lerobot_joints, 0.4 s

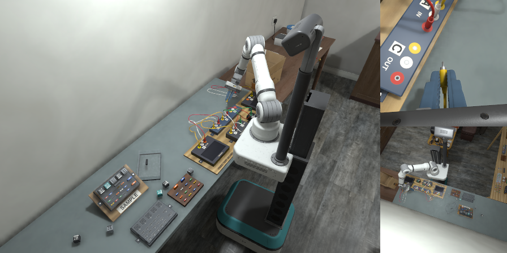R joints 52 54 96 31 62 -14, 431 -316 100, 11 60 -79, 85 36 39, 9. Torso joints 599. Base. Camera -178 1125 1279, 40 -61 -68, -85 -52 -4
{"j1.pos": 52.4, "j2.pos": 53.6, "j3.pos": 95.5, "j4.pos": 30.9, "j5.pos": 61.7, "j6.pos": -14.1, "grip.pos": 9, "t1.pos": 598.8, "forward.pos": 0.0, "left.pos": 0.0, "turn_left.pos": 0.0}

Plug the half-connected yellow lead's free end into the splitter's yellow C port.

{"j1.pos": 52.7, "j2.pos": 48.2, "j3.pos": 101.0, "j4.pos": 32.2, "j5.pos": 57.6, "j6.pos": -31.5, "grip.pos": 0, "t1.pos": 598.8, "forward.pos": 0.1, "left.pos": 0.0, "turn_left.pos": 0.0}
